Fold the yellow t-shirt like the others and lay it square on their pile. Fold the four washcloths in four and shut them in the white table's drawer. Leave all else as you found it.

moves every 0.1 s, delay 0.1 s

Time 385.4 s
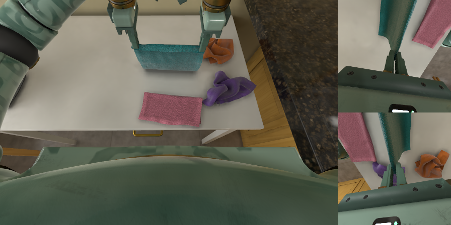C568 R532580339500600501501499600009e596517303 L473580342500600500499500400005e414545305 E500569

R500480467 L499480468
R500485473 L499484474
R500490481 L499489481
R500495490 L499495490
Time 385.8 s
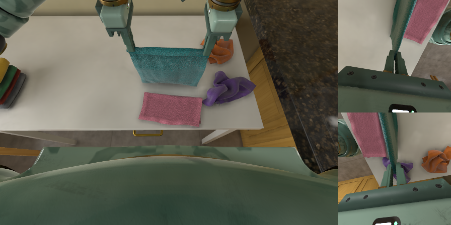C568 R532573327500600501501499600009e600513301 L473572330500600500500500400005e409538305 E500569

L500498496
hold
hold
hold
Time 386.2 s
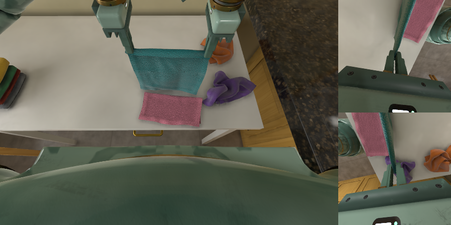C568 R532572326500600500501500600009e600513300 L473572328500600499500499400005e409537304 E500569

hold
hold
R500496497 L499496497
R500492494 L500492494
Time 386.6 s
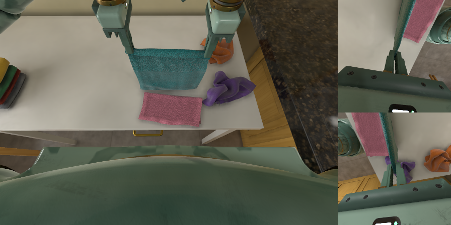C568 R532572325500600500501500600009e600513300 L473572328500600499500499400005e409537304 E500569

R499487492 L500488491501501501500
R499485491499500499500 L500486490
R500487492 L500487491
R499491494 L500491494e499496500
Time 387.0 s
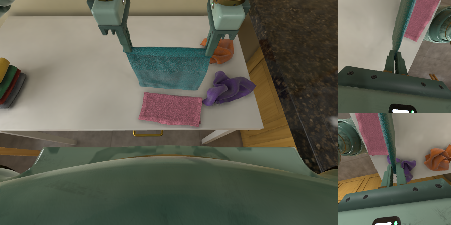C568 R532567322501600500501500600009e600510299 L473567325499600500499500400005e408532304 E500569

R500495497 L500495497
hold
R500499499
hold
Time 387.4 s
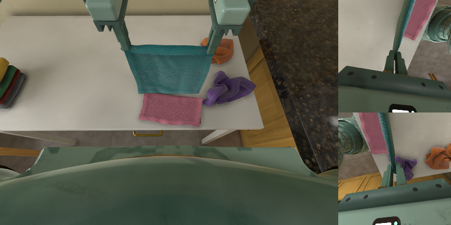C568 R532565321501600499501501600009e600509299 L473565323499600500499500400005e408531304 E500569

hold
hold
hold
hold
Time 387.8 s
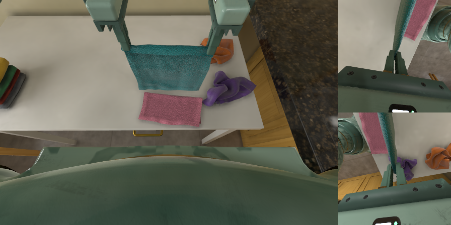C568 R531565321501600499501501600009e600509299 L473565323499600500499500400005e408531304 E500569

hold
hold
hold
hold
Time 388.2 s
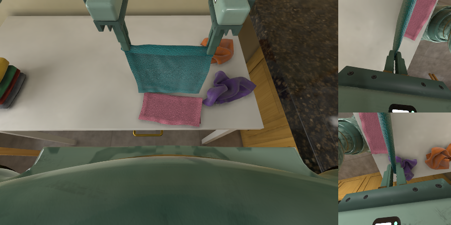C568 R531565321501600499501501600009e600509299 L473565323499600500499500400005e408531304 E500569

R500507521501499501500 L500507521501500499500
R500515543 L500515542
R500522553 L501523552
R501525551 L501526551e524528507
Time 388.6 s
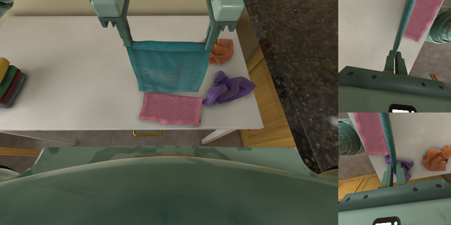C568 R531569333500600499500501600009e596512302 L473569335500600500499500400005e413537306 E500569

R501529546 L501530545501500500500e526533505
R500534542 L501535540
R500540538 L500541537
R500544535 L500545534501500500500
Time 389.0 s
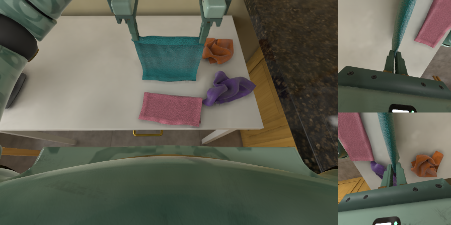C568 R532582352500600499500501600009e586521308 L474582354500600500499500400005e425551308 E500569

R500547529 L500548527
R501546522 L501547520
R501529513 L501530511501500500500
R500510504 L501511504
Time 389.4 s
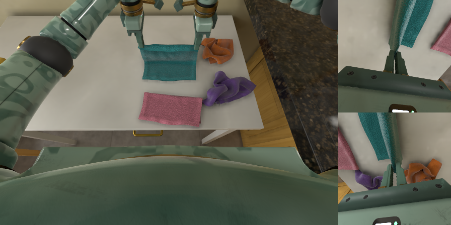C568 R532602363500600499500501600009e579532310 L474601365500600500499500400005e434560306 E500569

hold
hold
R500500500
hold
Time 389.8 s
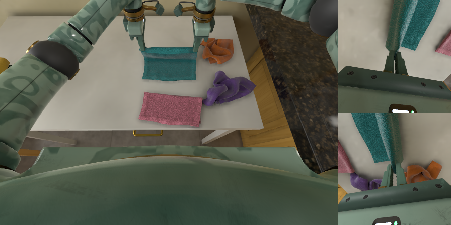C568 R532602364500600500500500600009e579533311 L474602366501600501498501400005e434561306 E500569

hold
hold
L501499500
hold
hold
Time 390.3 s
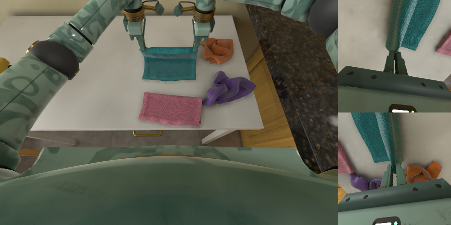C568 R532602364500600500500500600009e579533310 L474602366501600501499501400005e434561306 E500569

hold
R500505498 L499505497
R500512496 L499511494499499501500
R501517492499501500500 L499516489
R501518487 L499518484499500500500
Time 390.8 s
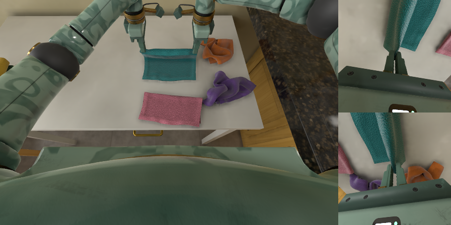C568 R532606363500600500501500600009e579535310 L474606364500600500499500400005e433563305 E500569

R500517482 L499518479499500500500
R500515479 L499516477
R500515477 L499515477
R500517478499500500500 L500516479
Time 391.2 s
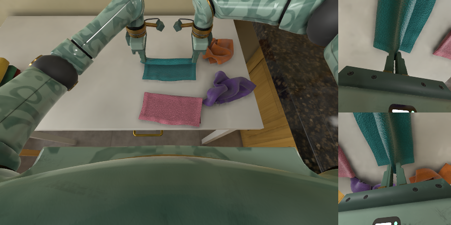C568 R532613355500600499501501600009e584538309 L474613356500600499499499400005e427570301 E500569

R500520485 L500520486
R500522493 L499522493
R500519501 L499518500
R500512505 L500512504e507508497
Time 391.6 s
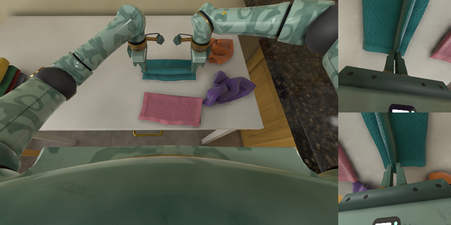C568 R532622350500600498501502600009e584543308 L474622351500600498499498400005e427575298 E500569

R500505504
L500502501
hold
hold
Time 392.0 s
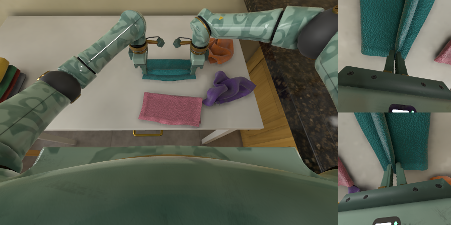C568 R532624352500600499501501600010e584544309 L474624352500600498499498400005e428576298 E500569

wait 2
R500500498500500500540 L499501498501500500540
R500501496 L499501496501500500540
R500500492501499500500 L499500492500500500531
R500499486 L500498487500500500500
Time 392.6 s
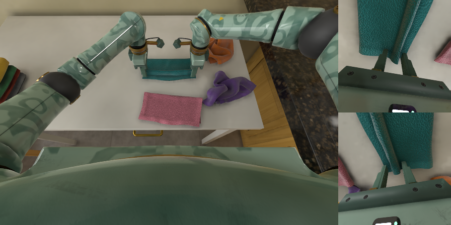C568 R532625350500600499501501600050e585544308 L474624351500600499499499400046e427577296 E500569

R500500482500500500500 L500499483
R500500480 L500500481
R500500479 L500500480
R500500479 L499500479
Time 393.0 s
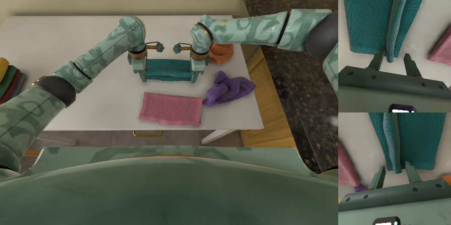C568 R532625343500600499501501600050e589544307 L474624344500600499499499400050e422578294 E500569

R500500479 L500500479500500500500
R500500480 L500500480
R500500482 L500500483
R500500486 L500500487
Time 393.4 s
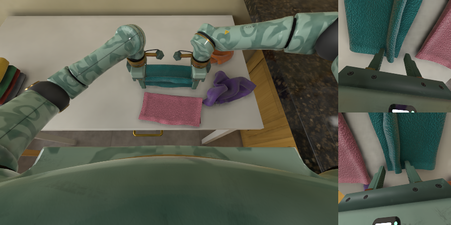C568 R532625335500600499501501600050e593543306 L474625335500600499499499400050e417580291 E500569

R500500492 L500500492
R500501496
L500500499
hold
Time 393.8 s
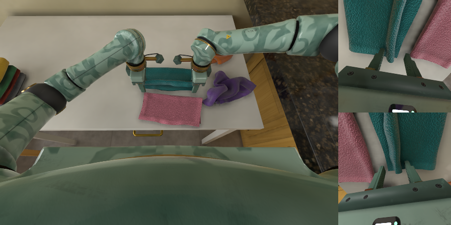C568 R532625332500600499501501600050e593543305 L474625332500600499499499400050e416580290 E500569

hold
R500495500 L500495500501500500500
R499489500 L500490501
R498484501 L501485502
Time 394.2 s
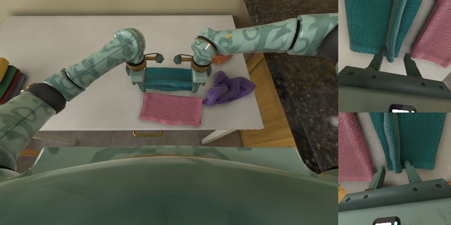C568 R532623332500600499501501600050e594542305 L474623332500600500499500400050e416579291 E500569

R498481501501500500500 L503482502
R498484502 L504484503
R498489501 L503489502
L502494501
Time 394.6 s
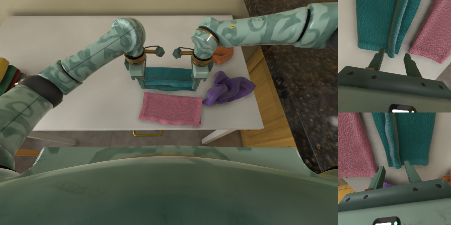C568 R531617332500600500501500600050e594538306 L475617333500600500499500400050e416575294 E500569

R499498500
hold
hold
R497500500500501500460 L504500501501500500460
R494500501500501500460 L509500502501500500460
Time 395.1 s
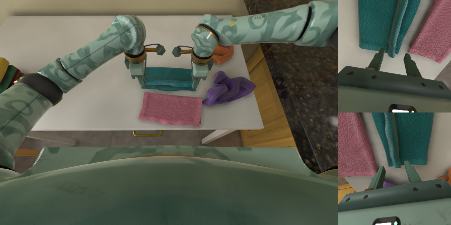C568 R530616332500600500501500600050e593538306 L475616334500600500499500400048e417575295 E500569

R491499501500500500461 L514499503500500500473
R489499502 L516499504
R489500503 L517499505
R490501503 L517501505
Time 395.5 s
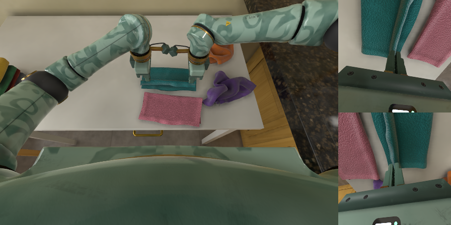C568 R526616333500600500501500600003e589539307 L481616335500600500499500400002e423574297 E500569

R492505503 L515506505e517506500
R494511503 L512511504
R497515504 L507514505
R499515505 L503514507
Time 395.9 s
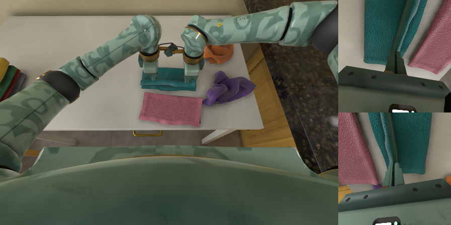C568 R523620335500600500501500600003e586542308 L487620338500600500499500400002e429577297 E500569

R500512504 L500511507
R500508502 L500508505
R500504501 L500504502
hold
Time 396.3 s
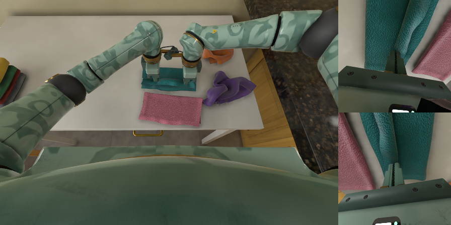C568 R523624337500600500501500600003e584544308 L487624341500600500499500400002e431578296 E500569

hold
hold
R501498500500500500525 L499497500500500500526
R501494500499500500500 L498494499499500500500
R502491499 L496492499
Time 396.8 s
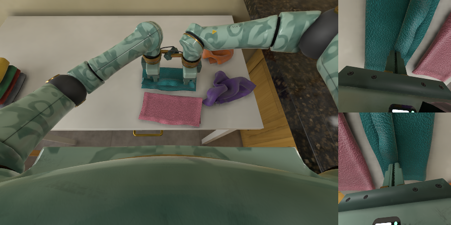C568 R523624337500600500501500600023e585544308 L487624341500600500499500400028e431578297 E500569

R503490499499500499500 L494491499499500500500
R504492499 L492492499
R505496499 L491496499
R505503499 L492502499
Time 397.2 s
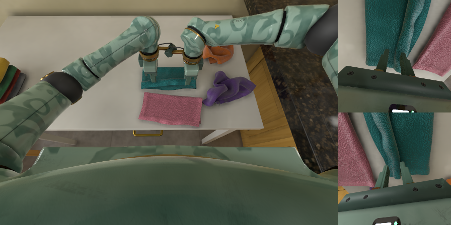C568 R525621337501600498501502600028e586541308 L484621340500600499499499400028e428576297 E500569

R503508499 L495507499
R501509499 L497508500
R500506499 L498506500
R500503499 L500503499
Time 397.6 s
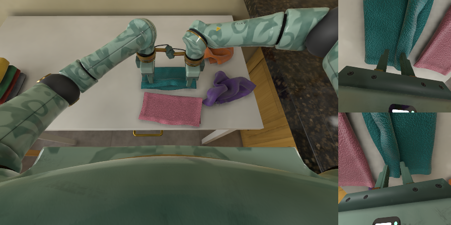C568 R526624336501600498501502600028e586543308 L482623340500600499499499400028e427578296 E500569

hold
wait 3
R500500500 L500500500
R500501500 L500501500
hold
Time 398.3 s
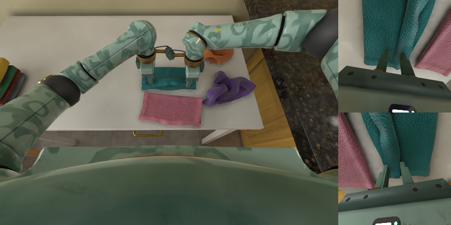C568 R526624336501600498501502600028e586544308 L482624340500600499499499400028e427578296 E500569

R500501499 L500501499
L500502499
hold
R500501500 L500502500500500500497
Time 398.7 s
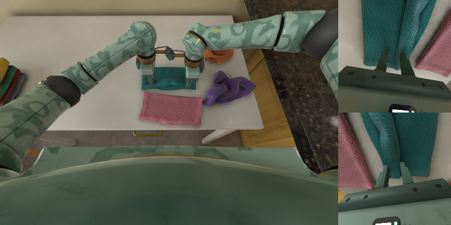C568 R526625336501600498501502600028e586544308 L482625340500600499499499400028e427578295 E500569

L500501500500500500509
R500501499
hold
hold
hold
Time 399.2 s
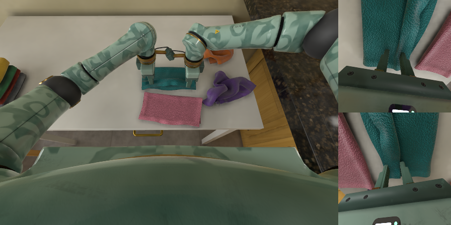C568 R526625336501600499501501600028e586544308 L482625340500600499499499400027e427578295 E500569

hold
R500501499500500500534 L500500499500500500535
L500501499
hold
hold
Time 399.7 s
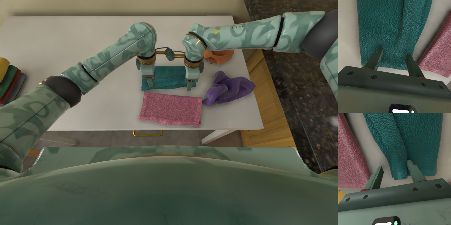C568 R526625336501600499501501600062e586544308 L482625340500600499499499400062e427579295 E500569

hold
R500501500 L500501500
hold
hold
R501502500 L500501500
hold
R500501500
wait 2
R501498501
